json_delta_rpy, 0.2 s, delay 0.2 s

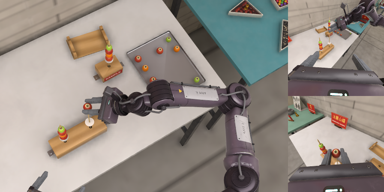R 616 -147 1089, 72 38 -58, 47 -88 1, 28. L 488 102 1174, 21 -81 -54, -95 -29 8, 110. Base. Camera 253 191 2405, 17 -35 -92, -78 -62 9

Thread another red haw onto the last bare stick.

{"right": {"position": {"x": 0.1, "y": 0.5, "z": -18.6}, "grip": 0.24}}
